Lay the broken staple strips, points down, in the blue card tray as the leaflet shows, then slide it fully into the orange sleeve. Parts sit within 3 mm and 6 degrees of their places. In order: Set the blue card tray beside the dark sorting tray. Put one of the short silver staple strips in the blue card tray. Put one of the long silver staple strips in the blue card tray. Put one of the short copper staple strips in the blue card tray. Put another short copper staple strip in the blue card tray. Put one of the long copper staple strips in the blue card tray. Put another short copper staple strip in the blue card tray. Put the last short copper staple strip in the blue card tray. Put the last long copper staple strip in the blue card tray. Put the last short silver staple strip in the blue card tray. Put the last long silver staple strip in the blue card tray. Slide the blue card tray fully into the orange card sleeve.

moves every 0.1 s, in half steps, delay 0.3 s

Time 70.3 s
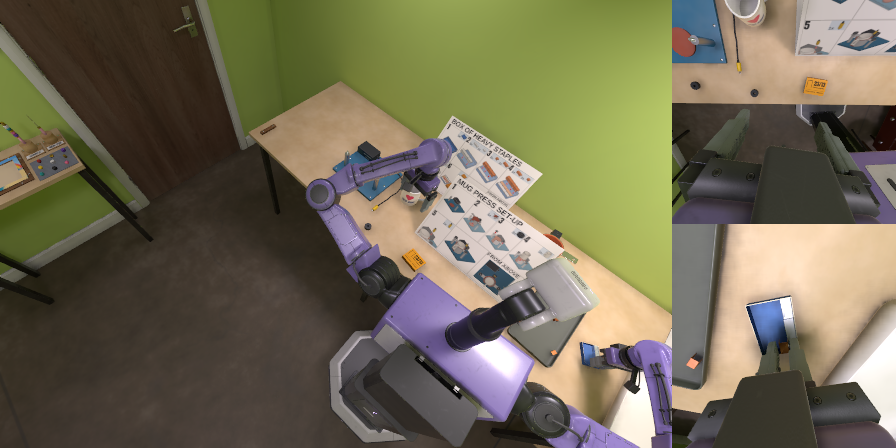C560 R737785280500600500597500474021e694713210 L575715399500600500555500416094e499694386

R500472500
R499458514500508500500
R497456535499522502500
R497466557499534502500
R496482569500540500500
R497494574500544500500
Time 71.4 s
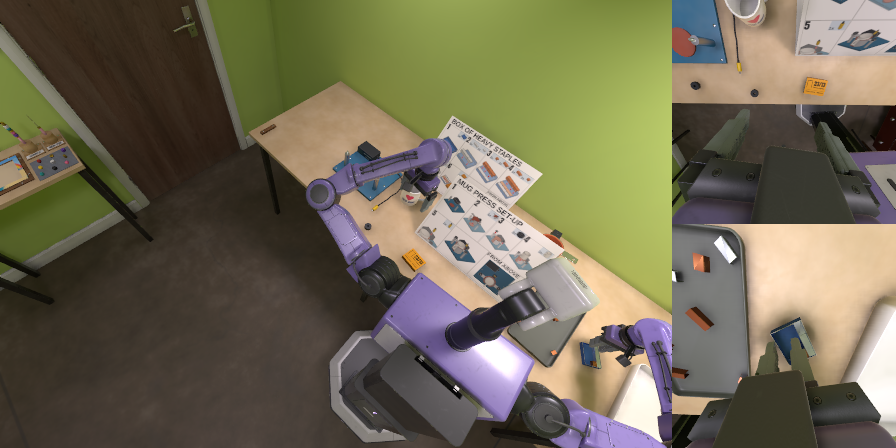C560 R736777295500600500584500445021e699707221 L575715399500600500555500416094e499694386

R495500573502542501500
R494500575502544501500
R496502576502544501500
R495506578501544498500
R495508573501538498500
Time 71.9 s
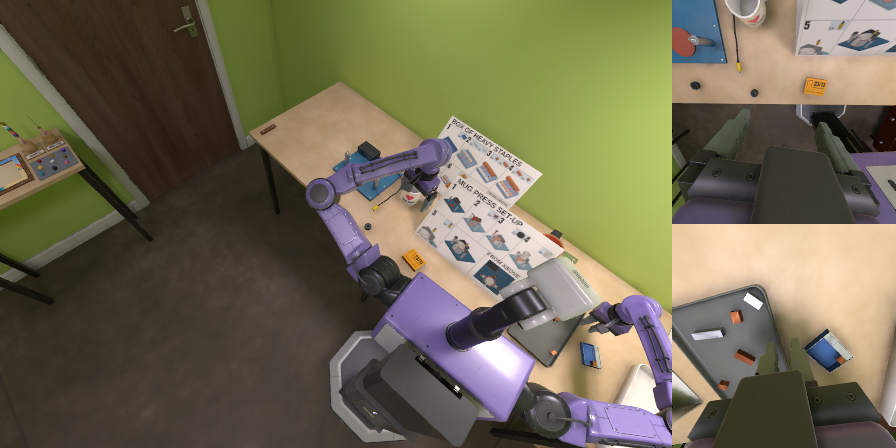C560 R735777312500600500560500420021e703703237 L575715399500600500555500416094e499693386

R495510562501530498500
R498508544500520500500
hold
hold
R500500500
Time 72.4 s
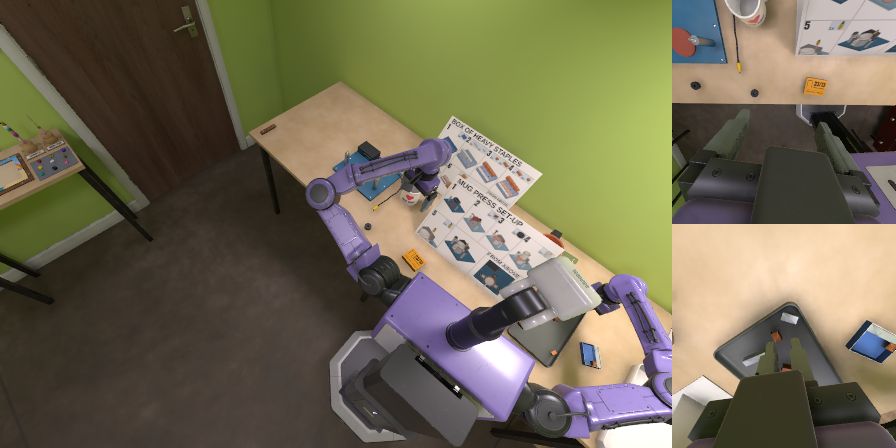C560 R734778329500600500533500406021e703701254 L575715400500600500555500416094e499693386

hold
hold
hold
hold
hold
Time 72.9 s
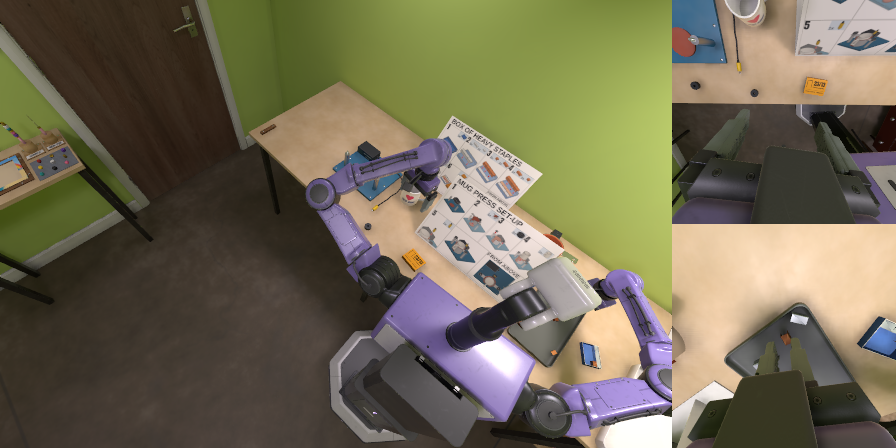C560 R734779331499600500529500404021e703701257 L575715399500600500555500416094e499693386

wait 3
R501504498500490500500e501510492
R501510496500478500500
R500514496500468500500
R500514496501466498500
R500516496501466498500
R500518496502468501500
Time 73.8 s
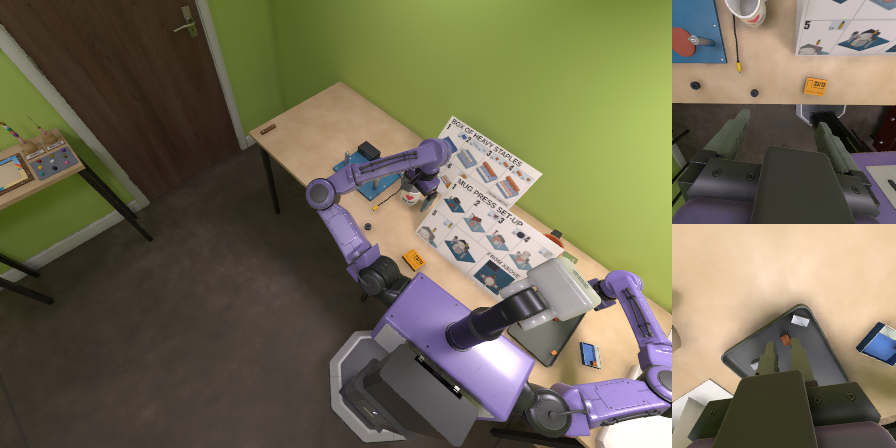C560 R734780331499600500536500407021e703702256 L575715399500600500555500416094e499693386

R501522496500478500500
R503522499
R500516500
hold
hold
